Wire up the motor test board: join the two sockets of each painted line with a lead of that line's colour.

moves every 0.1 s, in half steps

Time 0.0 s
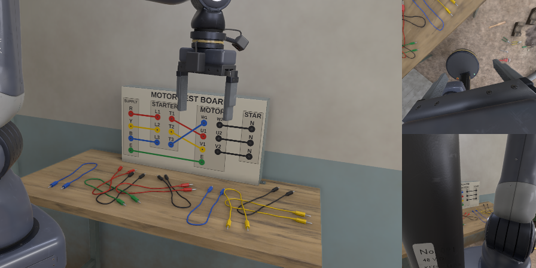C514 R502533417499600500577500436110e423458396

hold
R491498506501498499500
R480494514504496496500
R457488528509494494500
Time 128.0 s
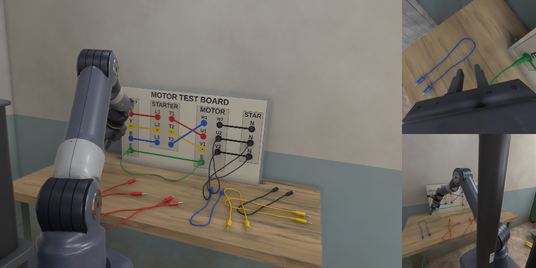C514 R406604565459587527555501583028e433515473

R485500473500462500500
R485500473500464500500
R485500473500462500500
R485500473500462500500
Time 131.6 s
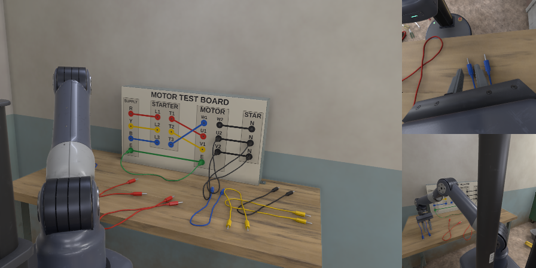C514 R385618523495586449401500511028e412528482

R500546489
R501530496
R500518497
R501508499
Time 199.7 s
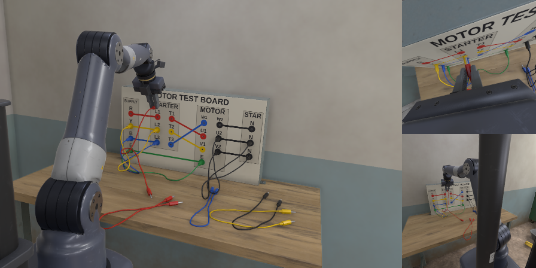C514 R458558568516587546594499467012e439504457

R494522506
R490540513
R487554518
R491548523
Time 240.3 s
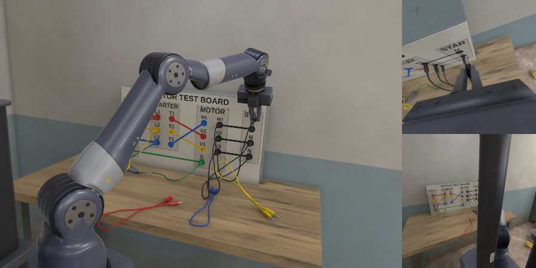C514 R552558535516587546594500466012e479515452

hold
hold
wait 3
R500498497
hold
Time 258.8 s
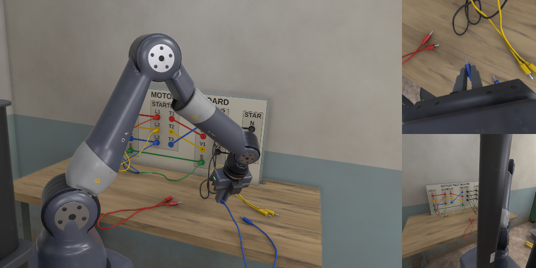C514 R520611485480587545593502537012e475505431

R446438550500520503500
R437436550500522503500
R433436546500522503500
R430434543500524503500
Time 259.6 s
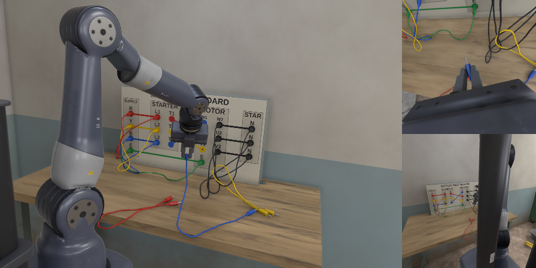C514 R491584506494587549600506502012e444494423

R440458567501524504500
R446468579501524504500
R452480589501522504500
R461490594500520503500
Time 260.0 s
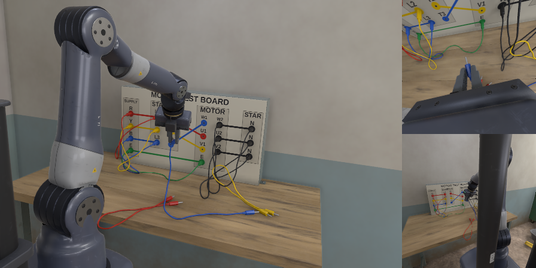C514 R480579524501587550599508485012e441494426

R471500596500518503500
R478510600501518504500
R485516602503516503500
R489520597501514501500
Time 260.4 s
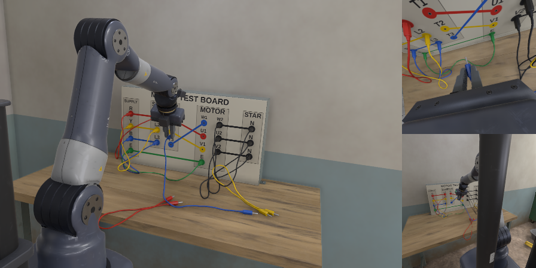C514 R475581547506587549596509473012e445498441

R493522590501512501500
R496520574501508501500
R500514551501506501500
R500506528
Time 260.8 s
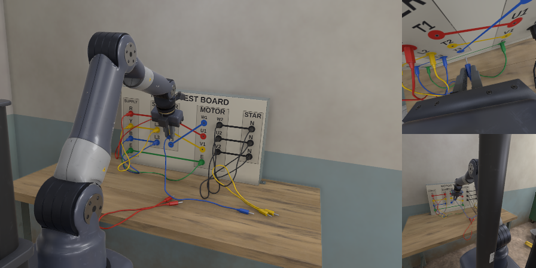C514 R474585561508587549594510467012e447504455

R500500508
hold
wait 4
R501498496
hold
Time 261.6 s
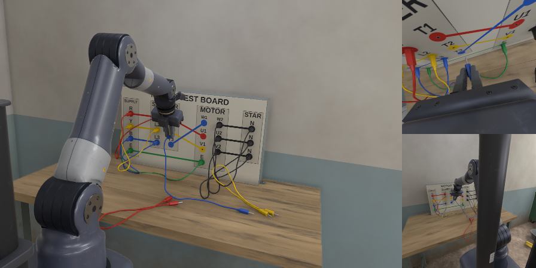C514 R474585562508587549594510467012e447505456

hold
hold
R497512503
R491528508
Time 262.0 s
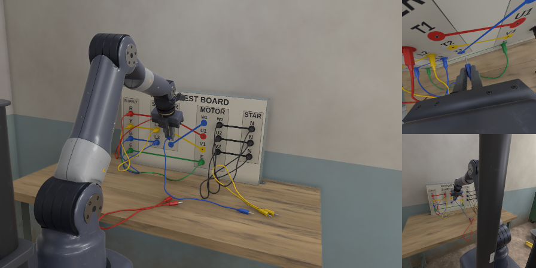C514 R474587562508587549594510467012e447505457

R483546517
R480554522
R486546525
R497526525
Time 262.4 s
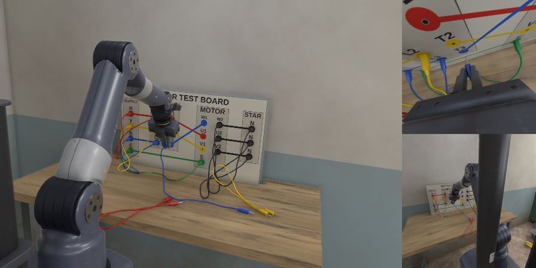C514 R471597567508587549594510467012e447509463

R503510523
R505502520
R506498514
R504498507
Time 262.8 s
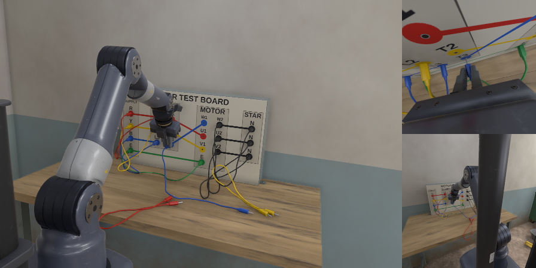C514 R472598572508587549594510467012e448512467

R503498503
hold
hold
R506498514501500499500
R510498527504500499500
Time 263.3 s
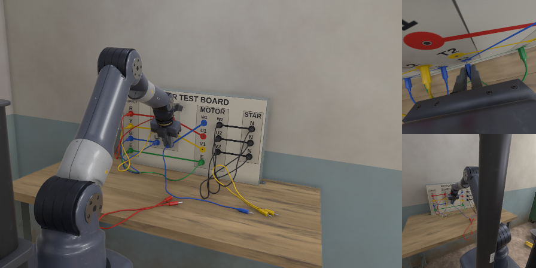C514 R472598574508587549594510467012e448513469

R511500534
R512500533507502499500
R511500528504502499500
hold
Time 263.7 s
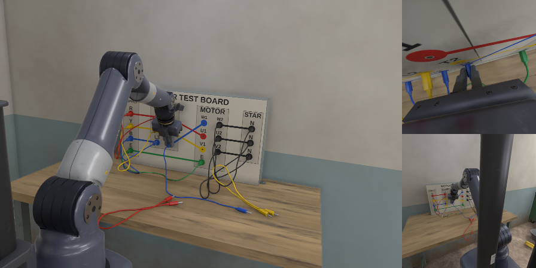C514 R473598575508588548594510467012e449516471

hold
R510500524
R506498514
R503498503507500499500
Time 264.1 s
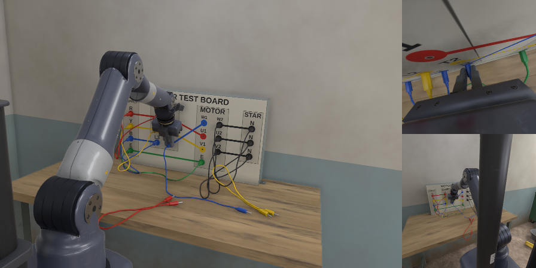C514 R473598575508587548594510467012e449516471

R501498501
hold
hold
R501498501501500499516
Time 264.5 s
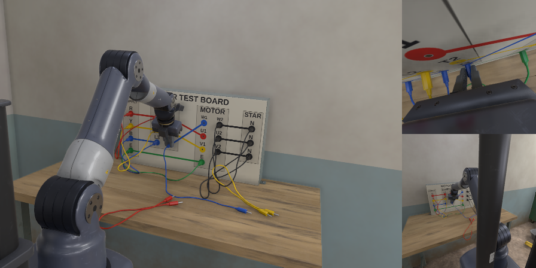C514 R473598575508587549594510467013e449515470

R501496499
R500490492
R499478484
R500464475500502500500
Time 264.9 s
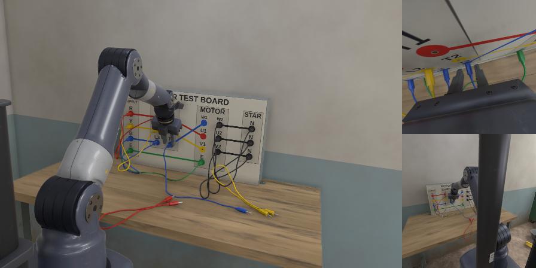C514 R473595573508587549594510467028e449513469

R505454468500506500500
R517448461500516500500
R533448456500526500500
R547448454499532499500
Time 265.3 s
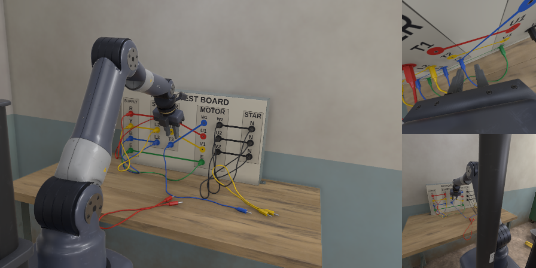C514 R478584565515586548588510454028e447507460

R553452454499536499500
R556452454499538499500
R557452452499540499500
R554454455499538499500
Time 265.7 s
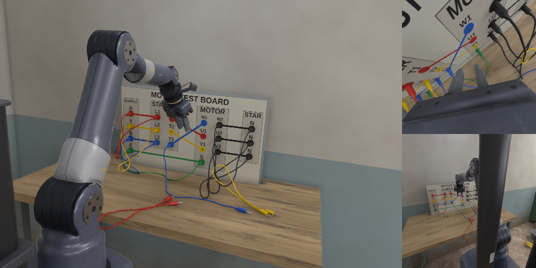C514 R490574555529587540571508430028e447504454

R554456455497538497500
R554458452497538497500
R556462451499540499500
R553466451499538499500
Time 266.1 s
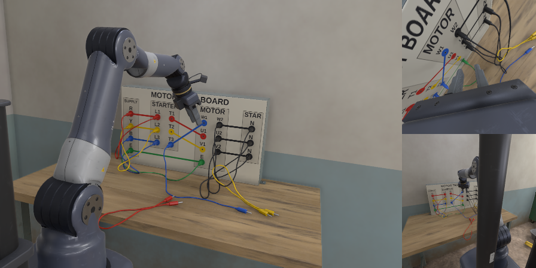C514 R502566545540587529548507413028e448502450

R553468451499538499500
R553472451499538499500
R553480451497538500500
R553486451497540500500
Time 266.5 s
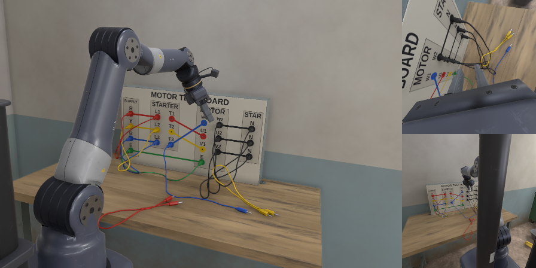C514 R513560534547587515521505402028e450502449

R551494452497540500500
R551500452499538499500
R551508450497538497500
R549516450497538500500
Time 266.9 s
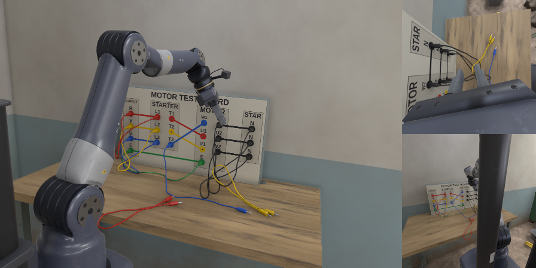C514 R524561524550587499492503400028e454503450

R550524451497538500500
R550534451497538500500
R550544451497538500500
R550556451499540501500
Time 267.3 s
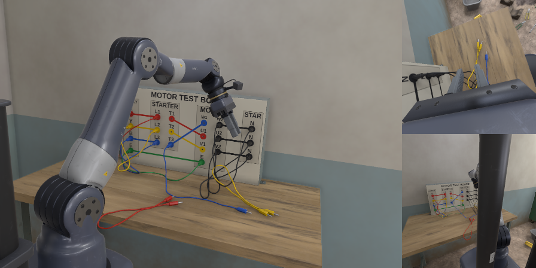C514 R535570513547587483463501407028e460507453

R547564451499538501500
R546576452497536500500
R543584455497536500500
R541588457499534501500
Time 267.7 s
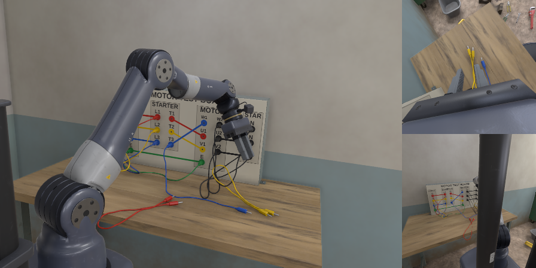C514 R545587503539587469439500421028e469513457

R536582462500530500500
R524562473500522500500
R514540483500514500500
R506516492
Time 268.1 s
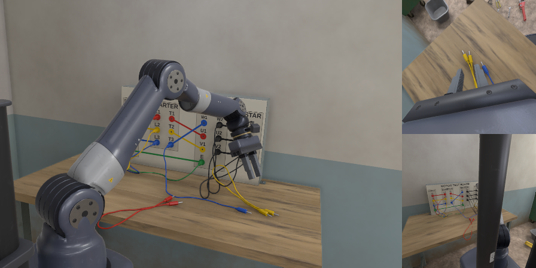C514 R550599498534587463428499431028e477519460

R501504496
hold
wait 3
R497498500
hold
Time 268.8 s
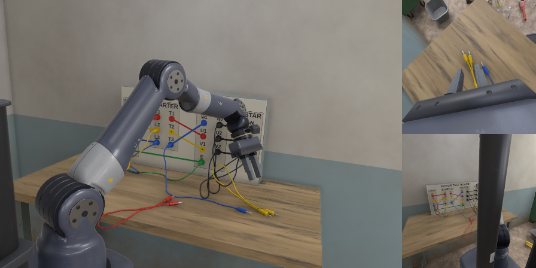C514 R550599498534587464428499431028e477519460

hold
hold
R509506494500498500491
R520516486500494500500
R536532473500490500500
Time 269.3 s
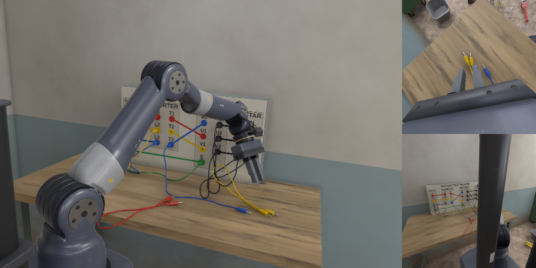C514 R553602497535587465430499429019e478520460

R550544465500486500500
R558552460500484500500
R558554460500484500500
R550554465500486500500
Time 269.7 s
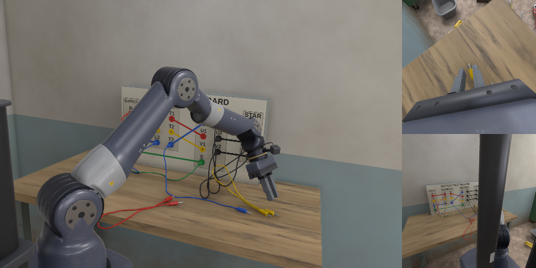C514 R565614488539587469439499421019e485523457

R540550472501488499500
R523544483
R509536492500498500500
R500528497500498500500
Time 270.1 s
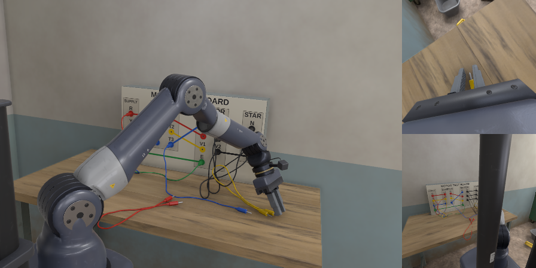C514 R570623485540587471442499418019e490527457

R499516501
R489508506
R480502511
R474498517
